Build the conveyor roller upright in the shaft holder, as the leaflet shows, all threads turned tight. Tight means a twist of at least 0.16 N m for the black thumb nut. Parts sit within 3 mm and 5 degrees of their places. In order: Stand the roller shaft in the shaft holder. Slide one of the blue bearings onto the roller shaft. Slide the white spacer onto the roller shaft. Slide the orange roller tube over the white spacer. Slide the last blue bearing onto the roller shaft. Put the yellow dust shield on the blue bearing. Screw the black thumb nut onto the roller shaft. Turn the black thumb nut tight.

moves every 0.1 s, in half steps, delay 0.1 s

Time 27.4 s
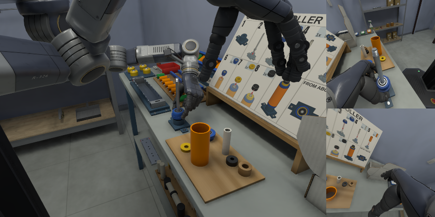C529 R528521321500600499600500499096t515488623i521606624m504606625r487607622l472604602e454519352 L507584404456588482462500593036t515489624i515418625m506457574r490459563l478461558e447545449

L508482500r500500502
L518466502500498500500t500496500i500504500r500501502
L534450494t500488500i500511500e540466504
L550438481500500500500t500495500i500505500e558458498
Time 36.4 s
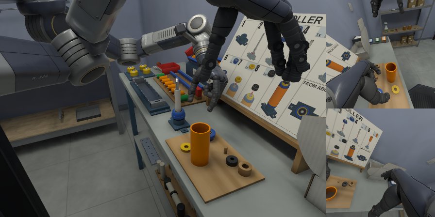C529 R528521321500600499600500499096t515488623i521606624m504606625r487607622l472604602e454519352 L521561370463588472439500579040t515491624i515415626m507456574r490459566l479461560e464539445

L484498422498486500500
L484496447500490500500
L490498473500494500500
L496498491
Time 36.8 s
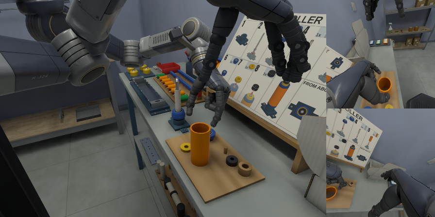C529 R528521321500600499600500499096t515488623i521606624m504606625r487607622l472604602e454519352 L518561355465588469433500574040t515491624i515415626m507456574r490459566l479461560e466540443

hold
hold
L500512500
L500528500500502500500
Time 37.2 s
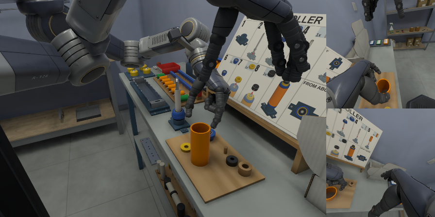C529 R528522321500600499600500499096t515488623i521606624m504606625r487607622l472604602e454519352 L519562355466588468432500573040t515491624i515415626m507456574r490459566l479461560e466540442

L500540500
L498546500t500495500i500504500
L499538498
L499524498500500498500t500495500i500504500
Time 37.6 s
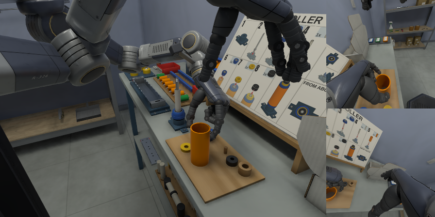C529 R528521321500600499600500499096t515488623i521606624m504606625r487607622l472604602e454519352 L519571355465588468433500574035t515488624i515418626m507456574r490459566l479461560e463545441

Lt500496500i500505500
L496504499t500501500i500505500
Li500505500
Li500506500
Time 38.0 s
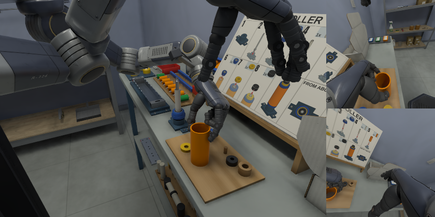C529 R528521321500600499600500499096t515488623i521606624m504606625r487607622l472604602e454519352 L519572355466588468433501574033t515488624i515424626m507456572r490459566l479461560e463546441

Lt500499500i500502500
Lt500493500i501506499l500500499
Lt500488499i501511498m500500498r500500497l500500497
Lt501485498i502514497m500500497
Lm500500497r500500497l501500497
Lt501484498i502515497m500500497r500500497l501499498
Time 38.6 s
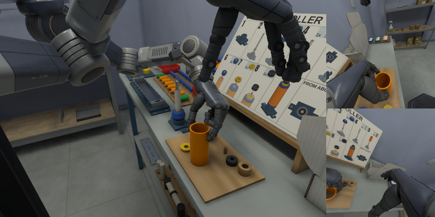C529 R528522321500600499600500499096t515488623i521606624m504606625r487607622l472604602e454519352 L519573355466588468433501574029t516486624i516426625m507456569r490460562l479460556e462546441

Li501515497m500500497l501499498
Lt500485498m500500497r500500497l500500498
hold
L499496498m500500497r500499497l500500498
L498480501e504486507
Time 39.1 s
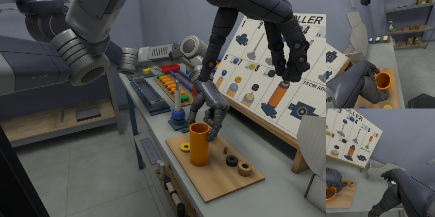C529 R528521321500600499600500499096t515488623i521606624m504606625r487607622l472604602e454519352 L519573355466588468433501574030t516486624i515426625m507456566r490460559l479460554e463546441

L495458505500498500500e505478514
L491432518500494500500m500499499r499499498l500499499e501470521
L486414532500492500500e495464528
L483410545500492500500e486462532
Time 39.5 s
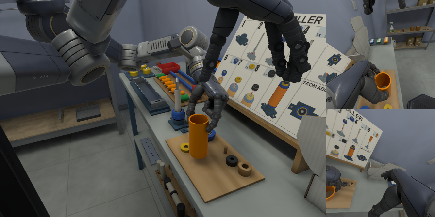C529 R528522321500600499600500499096t515488623i521606624m504606625r487607622l472604602e454519352 L518562359467588467430501572030t515486624i515426625m507456563r490458557l479459552e462540445

L483414553500492500500e482464531
L484418558500492500500e481464528
L481420559500494502500e479464528
L481422561500494502500e477462527
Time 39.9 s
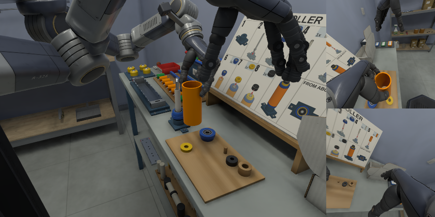C529 R528521321500600499600500499096t515488623i521606624m504606625r487607622l472604602e454519352 L515543371469588465426501567030t515486624i515426625m507455563r490458556l478459552e457532452

L482426566500494500500e475464525
L482432572500494500500e472468522
L481440578500494500500e469474519
L482462582500496500500e463484518
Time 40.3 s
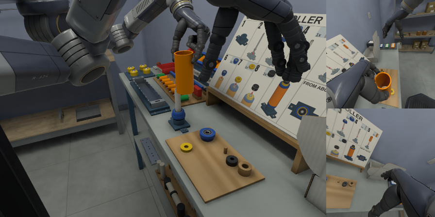C529 R528521321500600499600500499096t515488623i521606624m504606625r487607622l472604602e454519352 L511527387471588463423501563030t515486624i515426625m507455563r490458556l478459552e450525457

L484484583500496500500
L488504567
L491516543
L495514519
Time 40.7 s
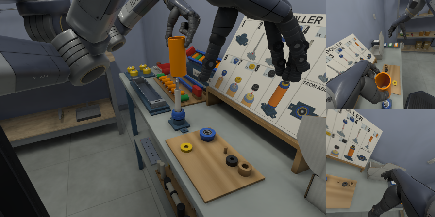C529 R528521321500600499600500499096t515488623i521606624m504606625r487607622l472604602e454519352 L508525403472588462421502561030t515486624i515426625m507455563r490458556l478459552e443526459

hold
L499500496502500500500
hold
L497500497
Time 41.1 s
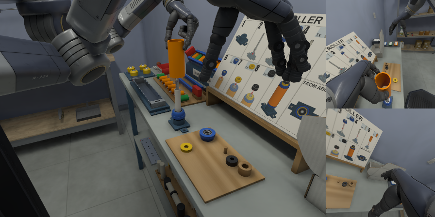C529 R528521321500600499600500499096t515488623i521606624m504606625r487607622l472604602e454519352 L508527405472588463421501561030t515486624i515426625m507455563r490458556l478459552e443527459

L496516499
L496540499
L497566497e478540490
L497584497e473548485
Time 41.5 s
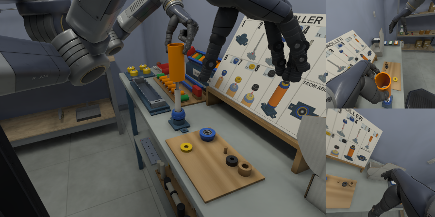C529 R528521321500600499600500499096t515488623i521606624m504606625r487607622l472604602e454519352 L508533405472588463421501561030t515486624i515426625m507455563r490458556l478459552e440532458

L497592497e472554481
L497590497e474552479
L499570498e482538481
L498548500
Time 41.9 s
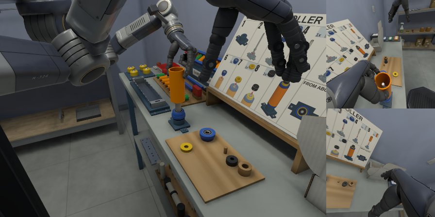C529 R528522321500600499600500499096t515488623i521606624m504606625r487607622l472604602e454519352 L508553405471588462421501562030t515486624i515426625m507455563r490458556l478459552e434543454

L498532500
L497524497
L499520498
L499518498t501488499i501511498r500499500l500500499
